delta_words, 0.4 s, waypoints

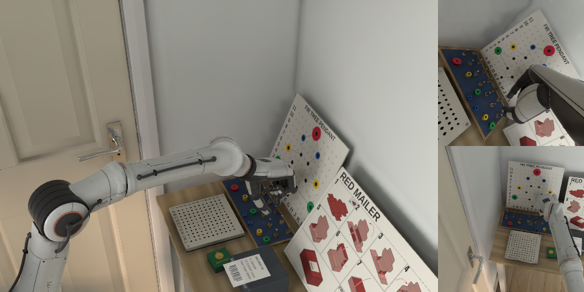R 131 1069 1111, 23 97 -11, 69 -8 72, 13, tips 22 40 177, 23 85 178, 9 62 105, -14 56 93, -30 55 85. Base. Camera 1169, -1 61 79, 100 2 0

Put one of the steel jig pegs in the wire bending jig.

R up 1 tipaway 0 close 10t500507500i500498500m500500501r500501500l501500500
